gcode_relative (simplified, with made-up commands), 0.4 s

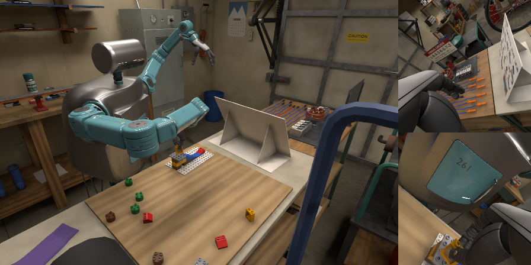R 357 -56 150, 0 0 -100, -83 56 0, 8, tips 20 35 124, 16 59 125, 6 57 124. L 347 478 407, 0 0 -100, -100 0 0, 96, tips 15 12 123, 21 -106 124, 4 -106 125. Base. Camera 638 -896 657, -20 87 -45, 97 22 1

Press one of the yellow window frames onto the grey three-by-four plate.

T1 G91 G1 X-2.0 Y1.5 Z-5.9 A-0.1 B-0.2 C0.3 S0.0
T1 M100 (thumb) -2.5 0.0 -0.1
T1 M100 (index) -0.2 0.1 -0.5
